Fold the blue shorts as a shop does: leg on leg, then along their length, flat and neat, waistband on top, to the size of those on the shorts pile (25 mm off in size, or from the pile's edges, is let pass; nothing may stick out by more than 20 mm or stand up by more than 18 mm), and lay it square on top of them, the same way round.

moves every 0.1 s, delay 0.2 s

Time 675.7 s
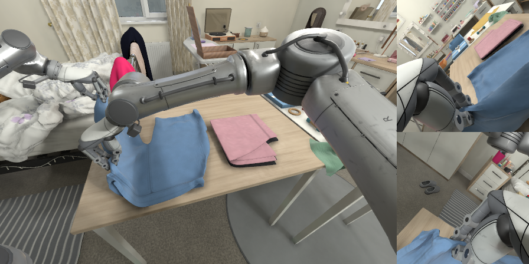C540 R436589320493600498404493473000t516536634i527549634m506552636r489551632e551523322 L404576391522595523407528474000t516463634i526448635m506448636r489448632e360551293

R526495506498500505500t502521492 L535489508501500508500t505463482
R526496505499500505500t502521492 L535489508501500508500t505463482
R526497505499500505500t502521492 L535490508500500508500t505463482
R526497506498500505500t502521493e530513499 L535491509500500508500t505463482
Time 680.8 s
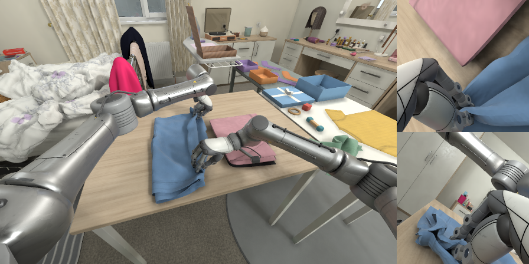C540 R499616337441579483424438479000t516537634i527550634m506552636r489551632e614587300 L498616420450585518414455476000t516462634i526448635m506448636r489448632e441562343

Rt502520493 Lt505464483
Rt502520493 Lt505464483
R500499499t502520493 Lt505464483
Rt502520493 Lt505464483
Rt502520493 Lt505464483
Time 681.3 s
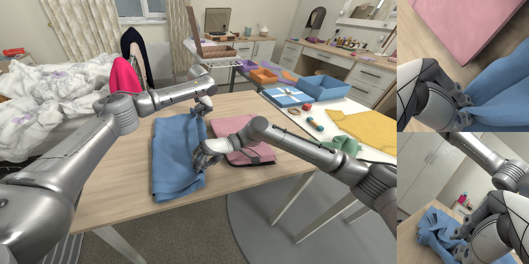C540 R499616337441579483424439479000t516537634i527550634m506552636r489551632e615587300 L498616420450585518414455476000t516462634i526448635m506448636r489448632e442563343

Rt502520493 Lt505464483
Rt502520493 Lt505464483
Rt502520493 Lt505464483
Rt502520493 Lt505464483
Rt502520493 Lt505464483
Rt502520493 Lt505464483
Rt502520493 Lt505464483
Rt502520493 Lt505464483
Rt502520493 Lt505464483
Rt502520493 Lt505464483
Rt502520493 Lt505464483
Rt502520493 Lt505464483
Rt502520493 Lt505464483
Rt502520493 Lt505464483
Rt502520493 Lt505464483
Rt502520493 Lt505464483
Rt502520493 Lt505464483
Rt502520493 Lt505464483
Rt502520493 Lt505464483
Rt502520493 Lt505464483
Rt502520493 Lt505464483
Rt502520493 Lt505464483
Rt502520493 Lt505464483
Rt502520493 Lt505464483
Rt502520493 Lt505464483
Rt502520493 Lt505464483
Rt502520493 Lt505464483
Rt502520493 Lt505464483
Rt502520493 Lt505464483
Rt502520493 Lt505464483
Rt502520493 Lt505464483
Rt502520493 Lt505464483
Rt502520493 Lt505464483
Rt502520493 Lt505464483
Rt502520493 Lt505464483
Rt502520493 Lt505464483
Rt502520493 Lt505464483
Rt502520493 Lt505464483
Rt502520493 Lt505464483
Rt502520493 Lt505464483
Rt502520493 Lt505464483
Rt502520493 Lt505464483
Rt502520493 Lt505464483
Rt502520493 Lt505464483
Rt502520493 Lt505464483
Rt502520493 Lt505464483
Rt502520493 Lt505464483
Rt502520493 Lt505464483
Rt502520493 Lt505464483
Rt502520493 Lt505464483
Rt502520493 Lt505464483
Rt502520493 Lt505464483
Rt502520493 Lt505464483
Rt502520493 Lt505464483
Rt502520493 Lt505464483
Rt502520493 Lt505464483
R500499499501500500500t502520493r500501500 L500499499t504465484
R501499499501500498500t501513495i496497498m500500498r500506500 L502499499501500497500t502475490i496510495m500504496r500495500
R503499500502500494500t499499499i498511501m500511499r500513500 L504500500501500494500t500495498i500493500m501488501r500489500
R503499500503500491500t498490500i499520501m500517500r500522500e501480508 L503501501502500490500t498510500i501480501m501480500r500479500
R504499500503500489500t498486501i500524501m500521500r500516500 L503501502502499487500t498514501i499479501
R504500500503500488500i499517500r500510499 L503501502502499485500t498515501i499483499m500488499r500488500
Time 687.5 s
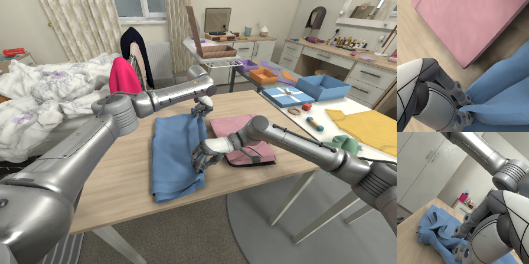C540 R500616338444581484422442478000t517538633i526553635m506556635r488557632e615585301 L499617420453586519412458475000t517460634i526445635m506444636r489443632e441563343

R504500501504500487500t499496501i499507500m500507500r500505500 L503501501502499484500t499506500i498493499
R505501501504500485500e496468512 L503501501501500483500t500501500i499497499
R506501501504500484500 L504501502500500482500t500499500i500500501
R508501501504500484500 L506501504500500482500
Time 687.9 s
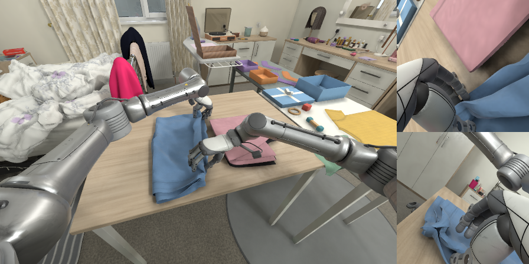C540 R502617338458590488413457476034t514525634i525576635m506576635r488574631e615575304 L502618421472594521406478473033t514474634i525425635m506426635r489425632e433568342

R510501501504500486500 L509501504500500483500i500502500
R512500502504500489500 L511499505501500485500i500501500
R513499503503500492500 L513499506501500487500
R514499503 L513499506501500491500
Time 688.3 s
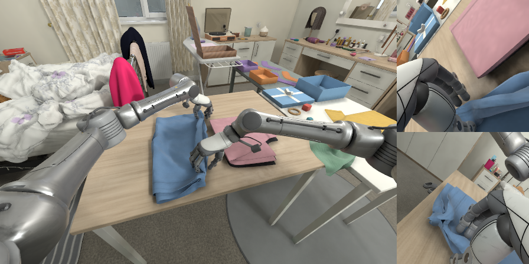C540 R507618340479598494406478474034t514525634i525576635m506576635r488576632e614562308 L506619423496598521404502473033t515474634i525425636m506425635r489424632e429575340

R515498503 L513498506
R513491502499500502500 L512491505502500499500t500498500
R511482502499500503500 L510482503502499500500
R507471501499500504500e508490495 L505471501503499503500
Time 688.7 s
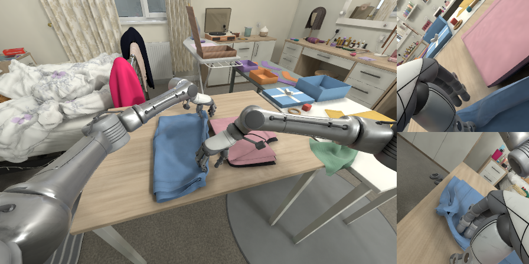C540 R513618341486599496405486473034t514525634i525576635m506576635r488576632e616559307 L511619426509597522405515473033t514475634i525425636m506425635r489424632e432577339

R503465500499500504500e505488497 L503464499503500506500
R501474499e502493499 L500474498502500505500
Re499499501 Lt500501500
hold
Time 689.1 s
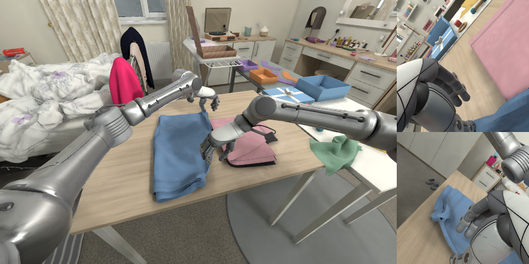C540 R516608342481598495406480474034t514525634i525576635m506576635r488576632e619555305 L514609428505597525404512473032t515473634i525425636m506425635r489424632e434571341

L500499500
hold
L500498498
L499498498
